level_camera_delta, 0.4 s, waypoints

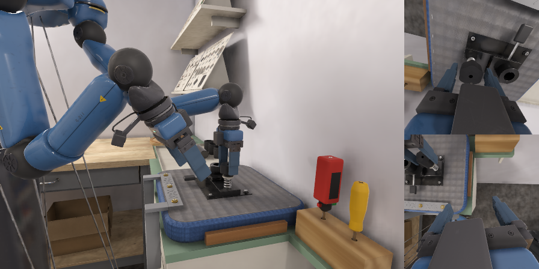R -22 149 467, 47 85 24, 46 0 -89, 94. L 84 225 687, 0 100 0, -33 0 95, 64. Base. Camera 368, 0 17 98, 100 -1 0

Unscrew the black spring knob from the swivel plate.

R500500500 L500501500500500499460 B500500500
